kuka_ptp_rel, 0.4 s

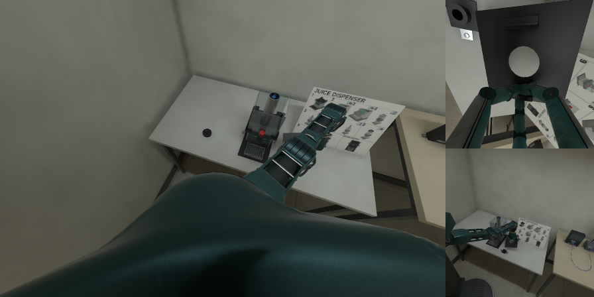R joints 55 57 36 -11 -111 -8, 386 -499 130, 13 -34 -93, 66 -67 34, 5, tips 0 -6 150, 6 3 149, -17 10 151. Torso joints 636. Base. Camera 94 -10 792, 47 -7 -88, -15 -99 0

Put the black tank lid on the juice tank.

PTP_REL {A1 -3.41, A2 2.49, A3 4.41, A4 -15.29, A5 0.41, A6 -26.31}
GRIP(25.2)
